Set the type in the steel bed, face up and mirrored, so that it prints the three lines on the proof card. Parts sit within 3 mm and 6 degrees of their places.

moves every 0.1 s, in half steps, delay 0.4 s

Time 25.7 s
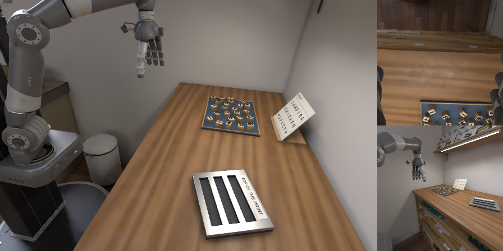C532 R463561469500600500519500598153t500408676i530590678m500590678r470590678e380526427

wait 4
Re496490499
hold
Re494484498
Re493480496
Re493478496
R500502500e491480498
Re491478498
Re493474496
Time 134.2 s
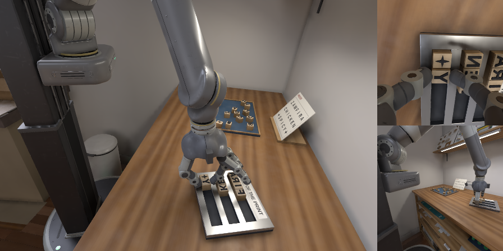C532 R519607356512599502598488515023t500477676i530611668m500523678r470610668e466458391

hold
hold
Ri500507495r500507495
R500494500i500510492r500511492
R500484500t500499499i500511492m500500499r500511492
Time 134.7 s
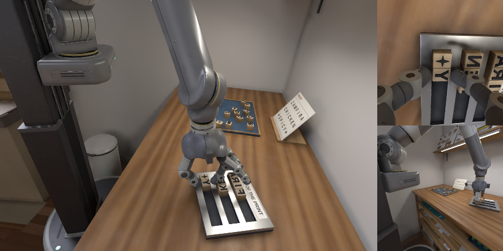C532 R519607356512599502598488515028t500474676i530611668m500525679r470610668e466458391

R499468502i500508494r500508494
R499458504i500505496m500501500r500505496
R504460514500502500500t500499500e495474530
R508468531500504500500i500501499r500501499
R513484561499508502500i500502498
R516496588500512503500
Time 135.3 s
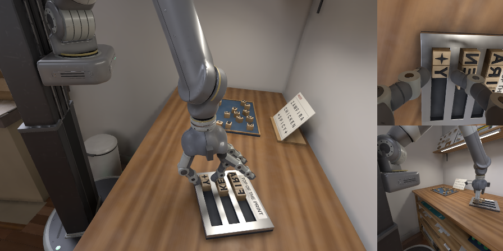C532 R518604356512599502598488515028t500473676i530622659m500525678r470622660e465456393

R522500609500514503500r500502498
R525498617499516502500
R524500622500516503500i500503497
R523500620500516503500
R524500619500516503500
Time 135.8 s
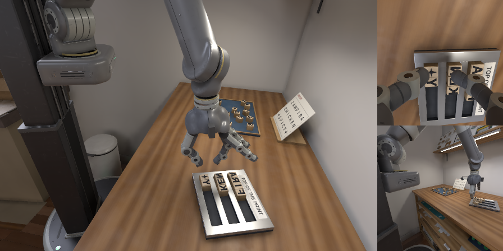C532 R521597369512599501599488509030t500473676i530623659m500526678r470623659e466449404

R524500619502516501500
R526500620502516501500
R524500619499514502500
R523500620499514502500
R524500622502516501500
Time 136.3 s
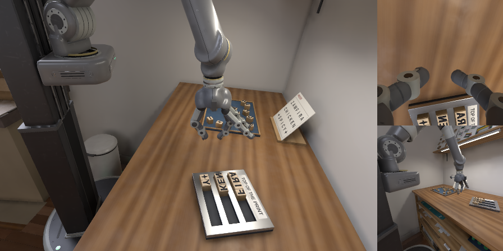C532 R528597402510600499599490493030t500473676i530622659m500526678r470623659e471446427

R524500619502516501500
R524500619502516501500
R524500619502516501500
R524500619502516501500
R524500619502516501500
